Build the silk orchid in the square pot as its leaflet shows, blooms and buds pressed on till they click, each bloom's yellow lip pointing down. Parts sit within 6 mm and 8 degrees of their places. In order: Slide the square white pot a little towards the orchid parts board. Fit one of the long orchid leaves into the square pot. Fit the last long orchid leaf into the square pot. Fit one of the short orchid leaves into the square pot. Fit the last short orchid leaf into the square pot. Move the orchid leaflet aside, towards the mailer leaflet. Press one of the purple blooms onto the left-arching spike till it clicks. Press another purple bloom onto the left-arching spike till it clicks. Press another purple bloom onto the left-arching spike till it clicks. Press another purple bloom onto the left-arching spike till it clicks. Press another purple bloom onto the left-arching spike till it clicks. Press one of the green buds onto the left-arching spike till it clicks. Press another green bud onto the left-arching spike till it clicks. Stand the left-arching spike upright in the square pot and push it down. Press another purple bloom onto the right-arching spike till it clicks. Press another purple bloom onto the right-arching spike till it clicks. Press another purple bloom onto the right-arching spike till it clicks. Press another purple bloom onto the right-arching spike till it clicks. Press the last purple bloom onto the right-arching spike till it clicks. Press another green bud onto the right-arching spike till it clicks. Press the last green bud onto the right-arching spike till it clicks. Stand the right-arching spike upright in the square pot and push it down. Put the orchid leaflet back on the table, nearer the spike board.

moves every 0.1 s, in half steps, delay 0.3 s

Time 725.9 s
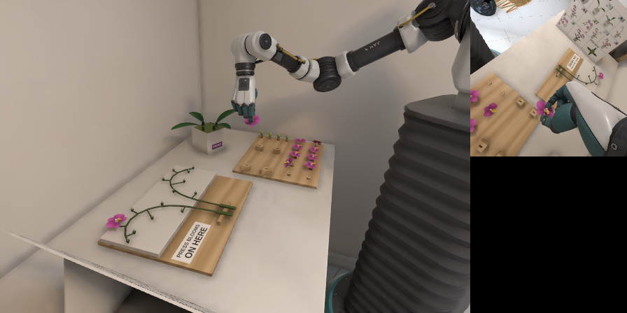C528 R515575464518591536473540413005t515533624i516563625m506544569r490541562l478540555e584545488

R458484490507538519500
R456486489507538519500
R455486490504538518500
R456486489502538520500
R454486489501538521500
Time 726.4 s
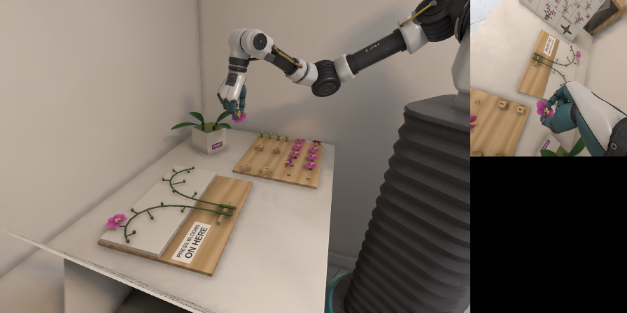C528 R505572463518592536443539428005t515533624i516563625m506544569r490541562l478540555e580546479

R455488487501536521500
R455488487499536523500
R454488486496536525500
R454490486496534525500
R455492485494532525500
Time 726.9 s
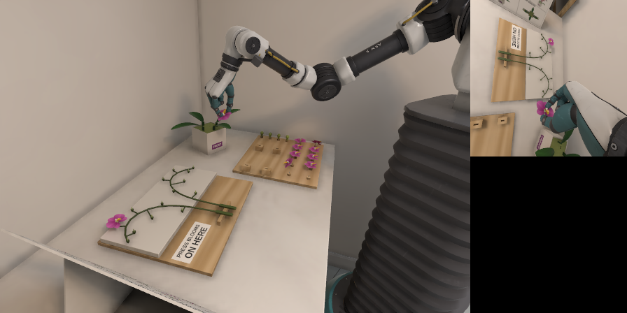C528 R493570460513594531418528450005t515533624i516563625m506544569r490541562l478540555e577547470

R454492483492532527500
R455494482491532528500
R455494482489532529500
R458496479486530529500
R458498479486528529500
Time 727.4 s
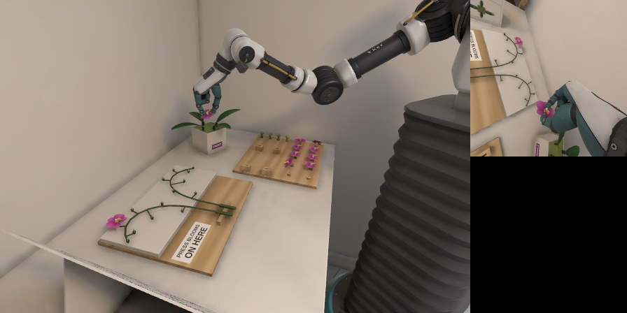C528 R480569456501597523403506476005t515533624i516563625m506544569r490541562l478540555e576548462

R458502476485526531500
R460504475485524531500
R465508475484520529500
R474510478487516527500
R482516484491512520500
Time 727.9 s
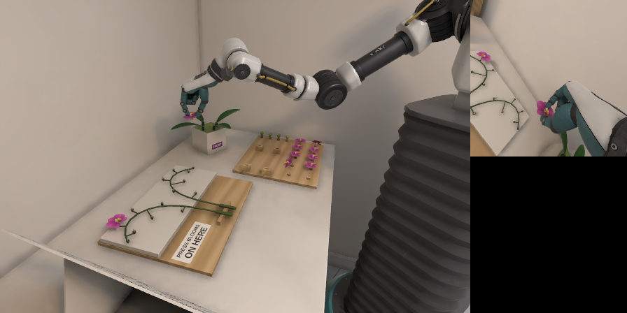C528 R468570450481597513402481500005t515533624i516563625m506544569r490541562l478540555e577550456

R489518488493508513500
R494512494496504507500
hold
hold
hold
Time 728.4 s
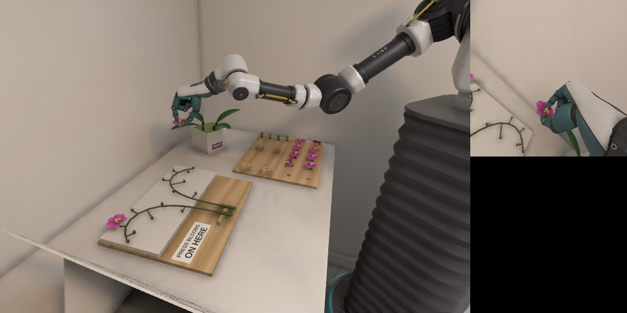C528 R462574446468594508406467512005t515533624i516563625m506544569r490541562l478540555e579552452

hold
hold
R506494500
hold
hold
Rt499503499m500500499r500500499
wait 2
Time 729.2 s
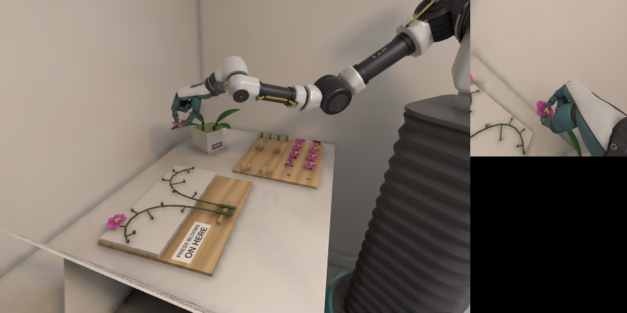C528 R463574446468594508406467512005t515533624i516563625m506544569r490541562l478540555e579553452

B501501499
B506505498
B513510496
B520515493
B526519491
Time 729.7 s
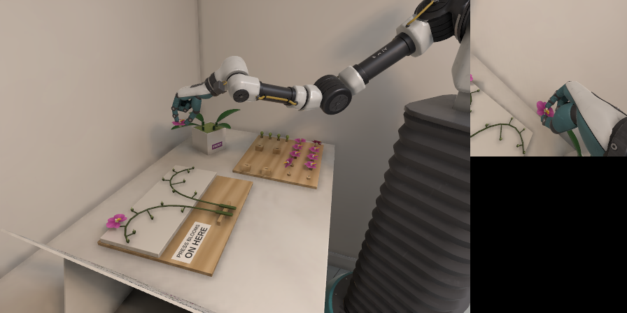C528 R463574447468594508406467512005t514533624i516563625m506544568r490541561l478540555e579553452

B532524489
B536528487
B541532485
B544534485
B548536484
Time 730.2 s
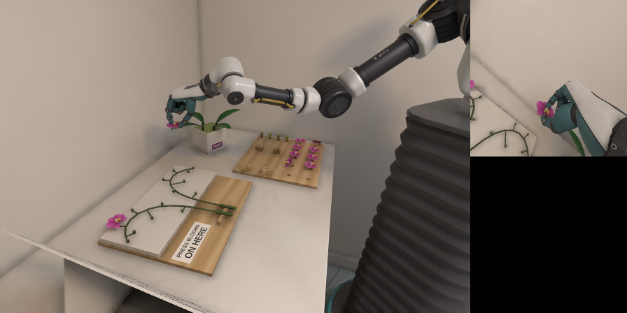C528 R458574438468594509407467515005t514533624i516563625m506544568r490541561l478540555e573553438

B548537483
B550538482
B548536483
Rt501503499i500496499 B548536484
B545534485
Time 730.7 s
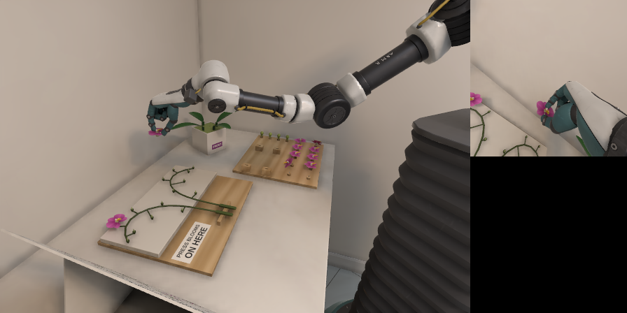C528 R448574422469594511408467520005t514533624i516563625m506544568r490541561l478540555e563553415

B542532485
B537528487
B532524489
B526520491
B520516492
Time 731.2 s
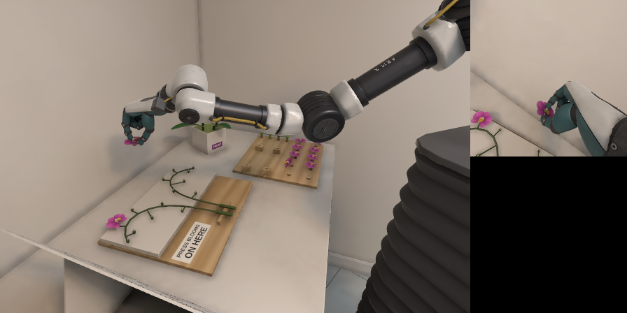C528 R437574407470594512409467525005t515533624i515563625m506544568r490541561l478540555e552553395

B513511495
B507505498
hold
hold
hold
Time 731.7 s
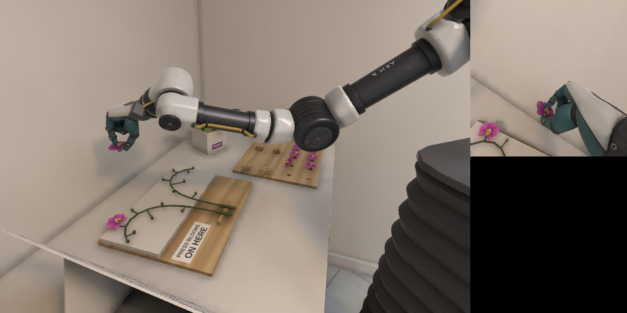C528 R431574400470594513410467528005t515533624i515563625m506544568r490541561l478540555e547553387

hold
hold
hold
hold
hold
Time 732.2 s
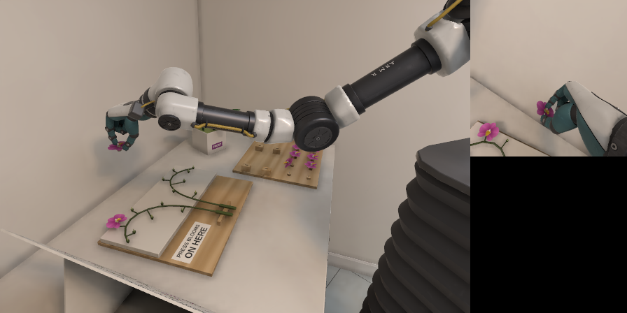C528 R431574401470594513410467528005t515533624i515563625m506544568r490541561l478540555e547553386

hold
R504500498
R502510497e497512500
R502526497e497528500
R504542498e499544502
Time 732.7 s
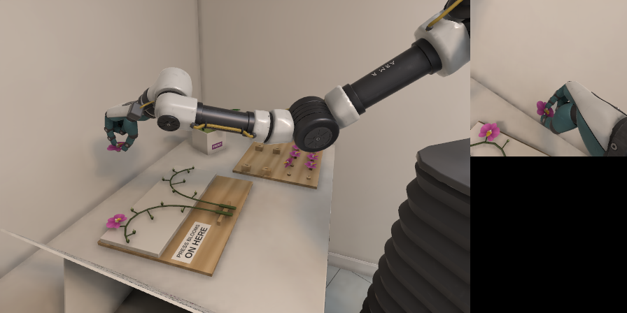C528 R431574401470594513410467528005t515533624i515563625m506544568r490541561l478540555e547553386

R503550500e499548502
R503548500e499548502
R503546500e499546502
R504538498e498544503
R503536500e498542503
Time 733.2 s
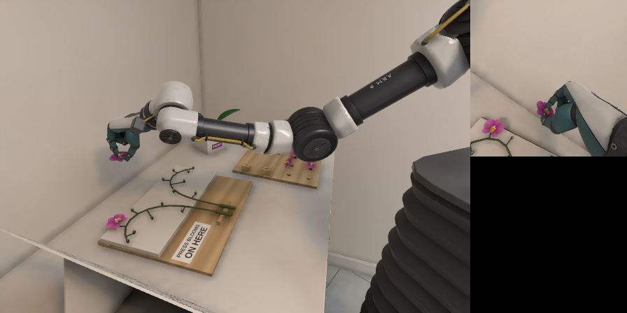C528 R431584400470594513410467528005t515533624i515563625m506544568r490541561l478540555e547562386

R503536500e496542502
R503538500e496544502
R504538498e496546502
R503538500e498546503
R503536500e495546504
